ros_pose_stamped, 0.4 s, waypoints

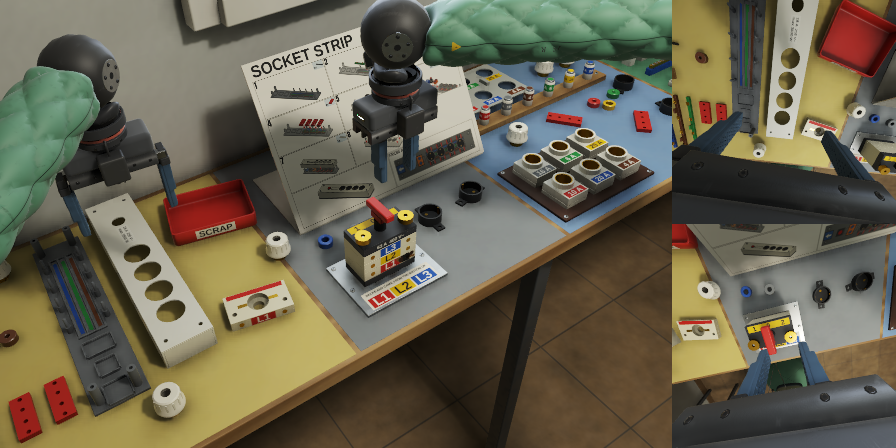R 775 -64 193, 0 -1 -100, 8 -100 1, 40. L 869 306 200, 0 0 -100, 0 -100 0, 110. Camera 147 323 747, 68 -31 -67, -46 -89 -5
right_pose: {position: {x: 0.7751, y: -0.0635, z: 0.1930}, orientation: {x: 0.999, y: 0.041, z: 0.001, w: 0.004}}
right_gripper: {position: 0.0401}
left_pose: {position: {x: 0.8695, y: 0.3057, z: 0.2003}, orientation: {x: 1.000, y: 0.000, z: -0.001, w: 0.000}}
left_gripper: {position: 0.1100}

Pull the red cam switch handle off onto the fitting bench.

right_pose: {position: {x: 0.7695, y: -0.0320, z: 0.1745}, orientation: {x: 0.999, y: 0.045, z: 0.001, w: 0.001}}
left_pose: {position: {x: 0.8693, y: 0.3049, z: 0.2004}, orientation: {x: 1.000, y: 0.000, z: 0.000, w: -0.001}}
